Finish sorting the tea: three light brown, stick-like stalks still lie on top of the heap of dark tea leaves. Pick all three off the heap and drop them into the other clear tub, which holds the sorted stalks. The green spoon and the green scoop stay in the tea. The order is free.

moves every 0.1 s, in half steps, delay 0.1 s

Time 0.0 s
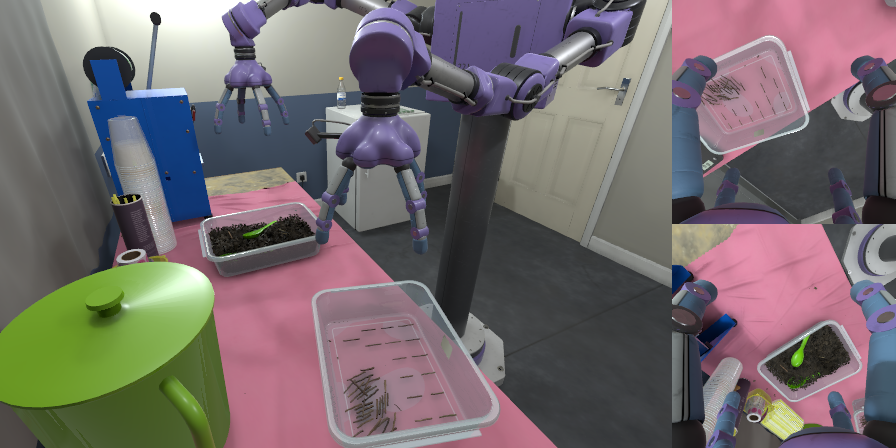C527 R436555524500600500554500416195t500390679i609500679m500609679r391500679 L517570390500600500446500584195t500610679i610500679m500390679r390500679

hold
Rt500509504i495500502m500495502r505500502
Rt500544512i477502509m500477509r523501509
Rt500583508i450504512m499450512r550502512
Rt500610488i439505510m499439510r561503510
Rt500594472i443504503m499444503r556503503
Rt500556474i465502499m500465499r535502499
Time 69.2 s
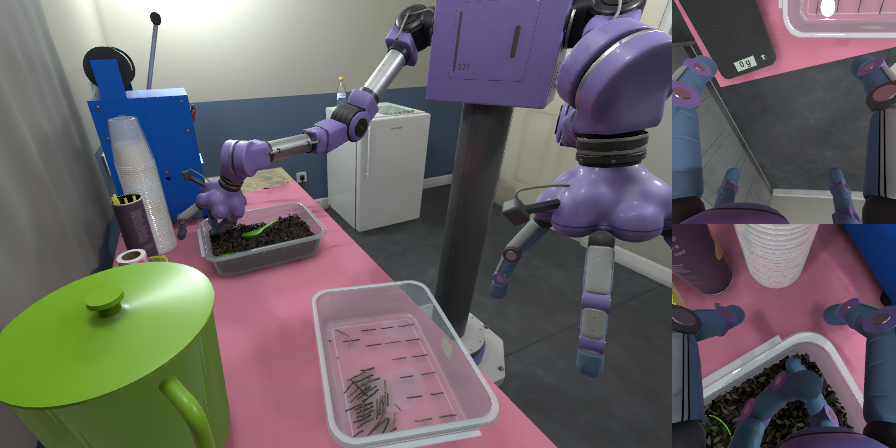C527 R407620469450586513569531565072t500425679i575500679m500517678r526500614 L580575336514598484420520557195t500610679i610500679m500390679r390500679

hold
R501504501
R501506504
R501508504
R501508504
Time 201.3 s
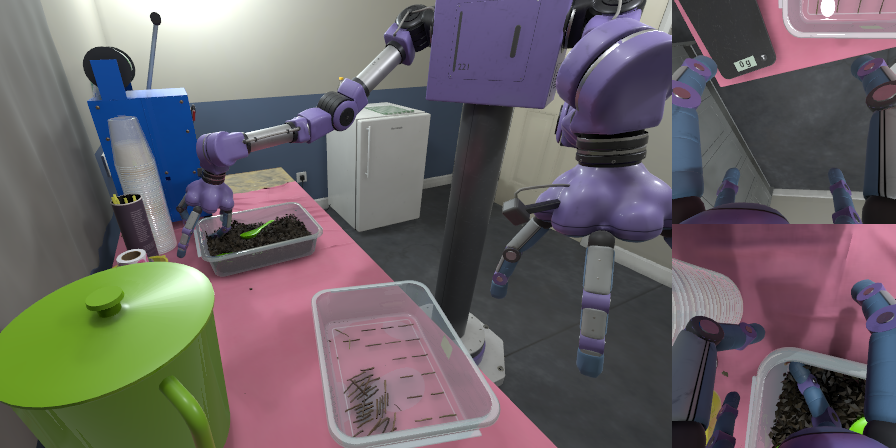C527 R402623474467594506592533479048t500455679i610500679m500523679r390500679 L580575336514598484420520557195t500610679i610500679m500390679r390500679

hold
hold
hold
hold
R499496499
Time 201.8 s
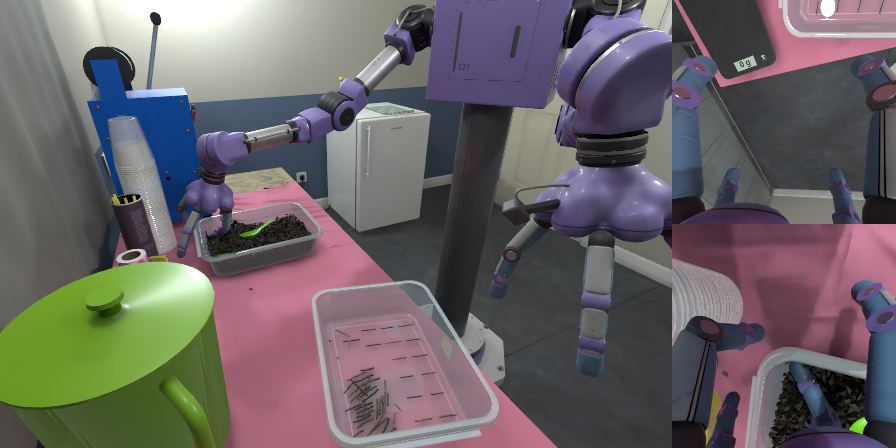C527 R402623474467594506592533479048t500455679i610500679m500523679r390500679 L580575336514598484420520557195t500610679i610500679m500390679r390500679

R497494500
R497492500
R497490503
R497490500
R497492500
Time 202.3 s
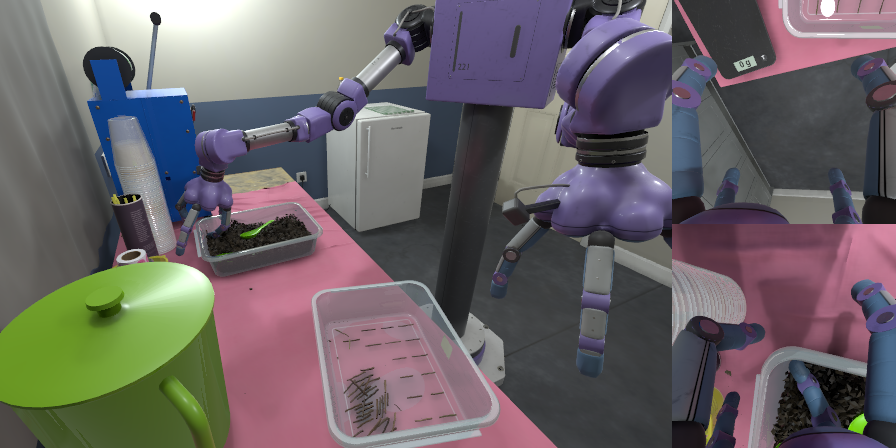C527 R401622474467594506592533479048t500455679i610500679m500522679r390500679 L580575336514598484420520557195t500610679i610500679m500390679r390500679

hold
hold
hold
Rm500501500
hold
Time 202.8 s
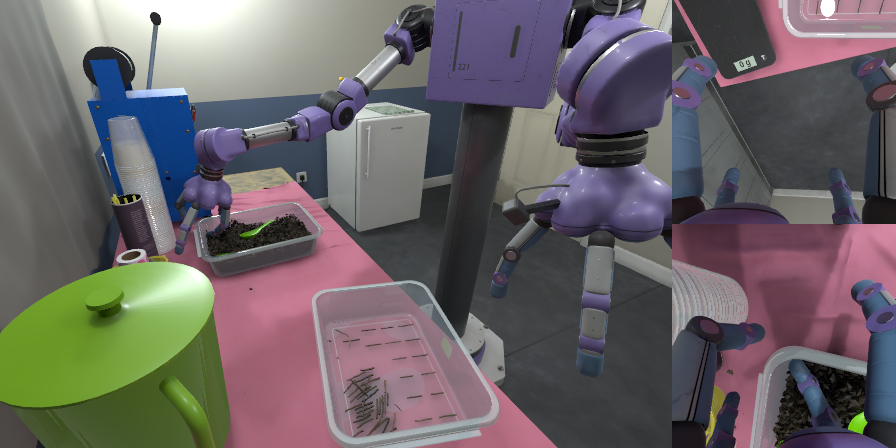C527 R401621474467594506592533479048t500455679i610500679m500522679r390500679 L580575336514598484420520557195t500610679i610500679m500390679r390500679

hold
Rm500501500
Rm500501500
hold
Rm500501500
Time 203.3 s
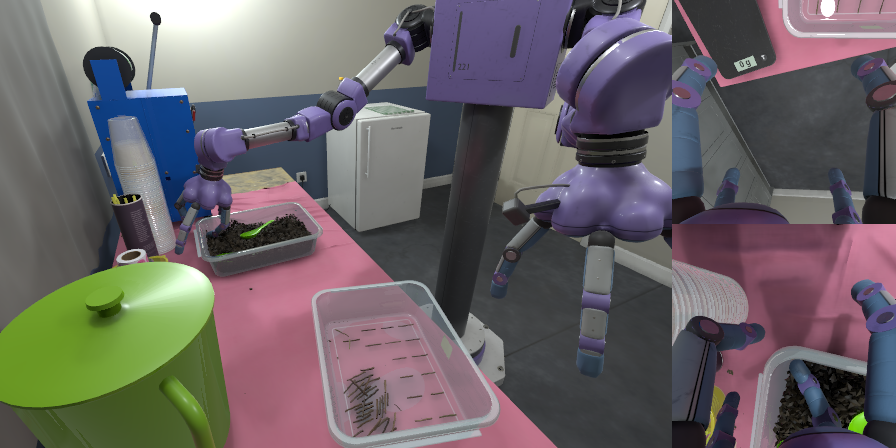C527 R401621474467594506592533479049t500455679i610500679m500524679r390500679 L580575336514598484420520557195t500610679i610500679m500390679r390500679

Rm500501500
Rm500501500
Rm500501500
Rm500501500
Rm500501500
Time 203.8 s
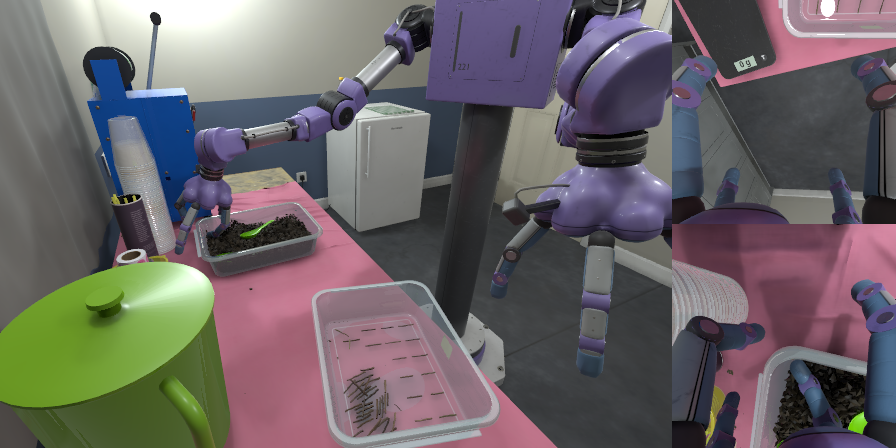C527 R401621474467594506592533479050t500455679i610500679m500525679r390500679 L580575336514598484420520557195t500610679i610500679m500390679r390500679

Rm500501500
R500498500m500502500
R501498501500502500500
R501500501501504501500
R501500501501508501500
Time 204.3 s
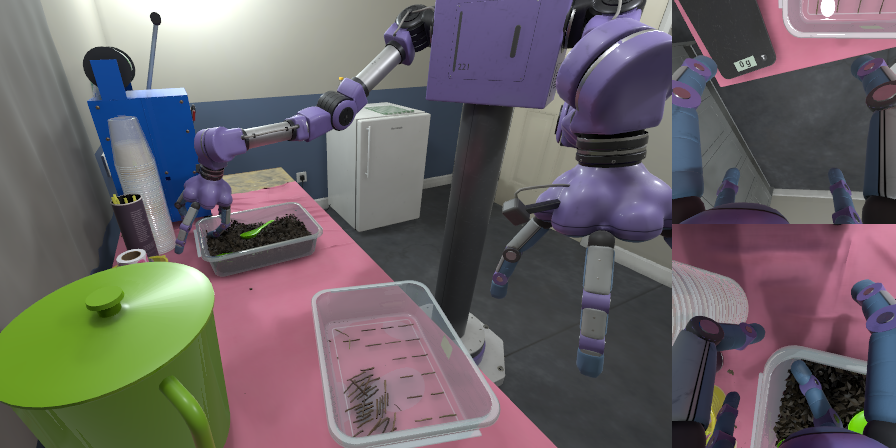C527 R401620474467594506592534478052t500455679i610500679m500527679r390500679 L580575336514598484420520557195t500610679i610500679m500390679r390500679

R503500500503510503500
R504502502503512503500
R505506503503512503500
R503508503501510501500
R501510501501506501500
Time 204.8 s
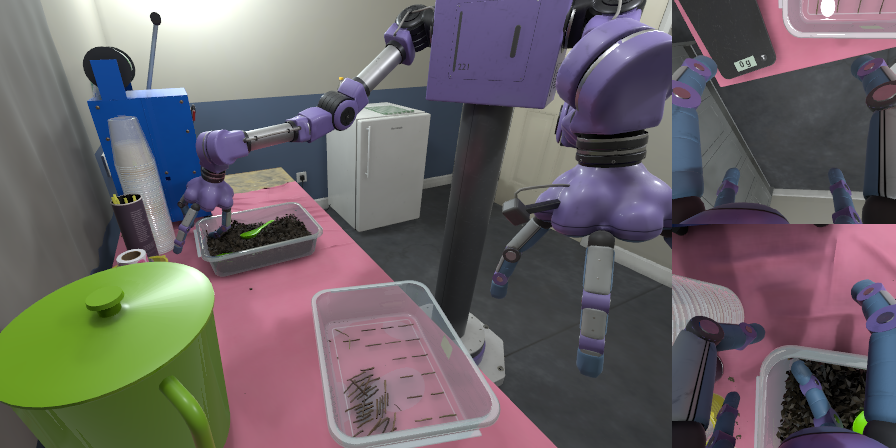C527 R402621475466593511588536470052t500455679i610500679m500527679r390500679 L580575336514598484420520557195t500610679i610500679m500390679r390500679

R501508501
R503508500
R503508500
R500508500
hold
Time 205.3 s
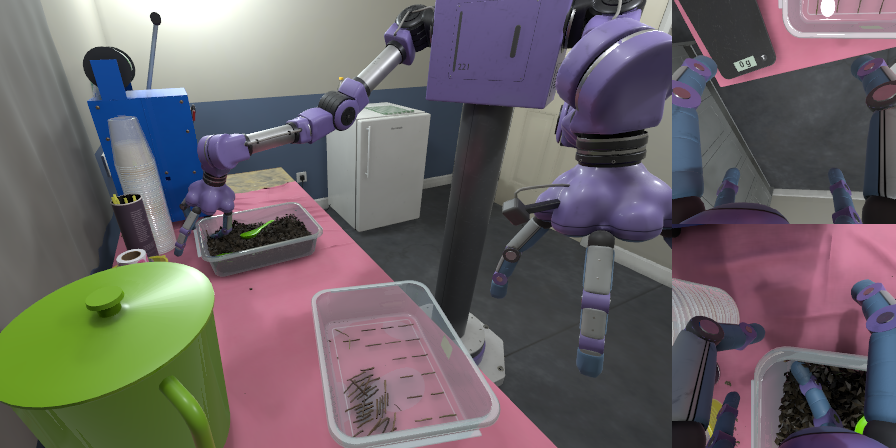C527 R402623475465593512588537469052t500455679i610500679m500526679r390500679 L580575336514598484420520557195t500610679i610500679m500390679r390500679

R500502500
hold
hold
hold
R499502501
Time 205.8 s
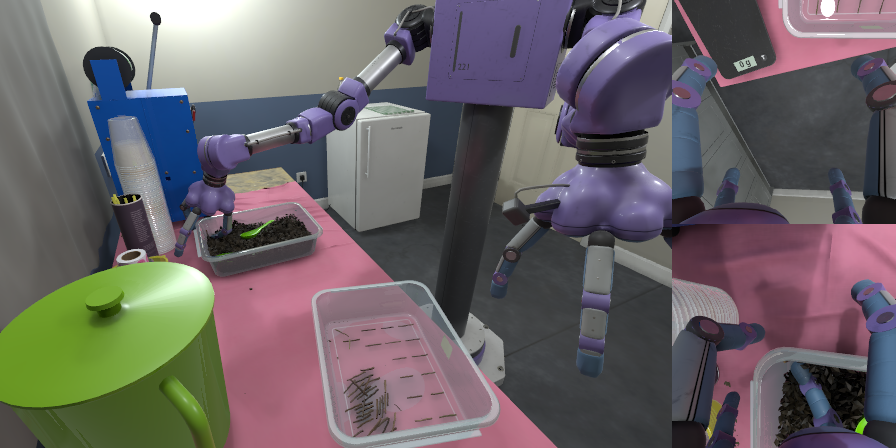C527 R402624475465593512588537469052t500455679i610500679m500526679r390500679 L580575336514598484420520557195t500610679i610500679m500390679r390500679

R497502503
hold
hold
hold
Rm500499500
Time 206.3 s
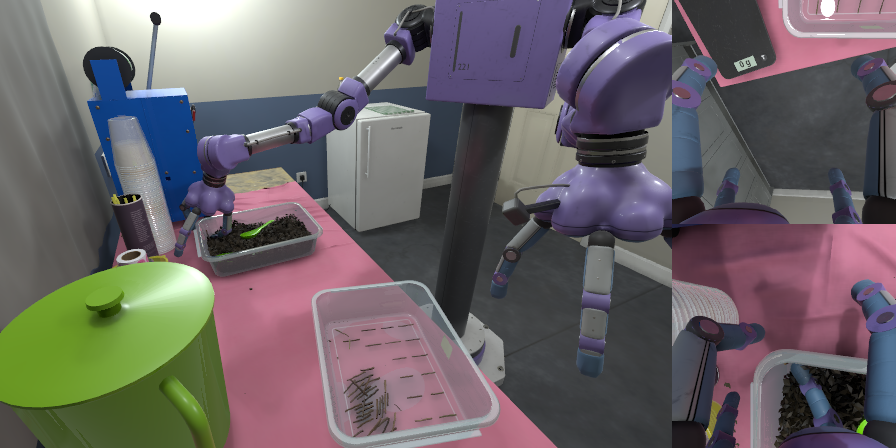C527 R402624476465593512588537469052t500455679i610500679m500526679r390500679 L580575336514598484420520557195t500610679i610500679m500390679r390500679

hold
hold
Rm500499500
Rm500499500
Rm500499500
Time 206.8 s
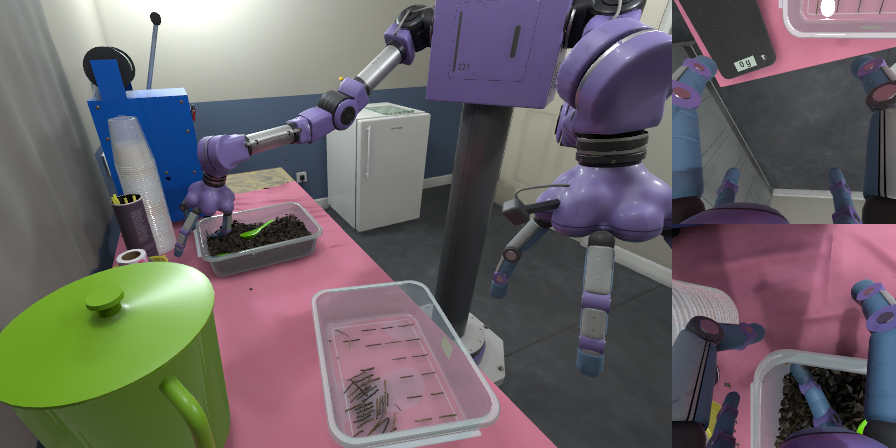C527 R402624476465593512588537469050t500455679i610500679m500525678r390500679 L580575336514598484420520557195t500610679i610500679m500390679r390500679

Rm500499500
Rm500499500
Rm500499500
Rm500499500
Rm500499500
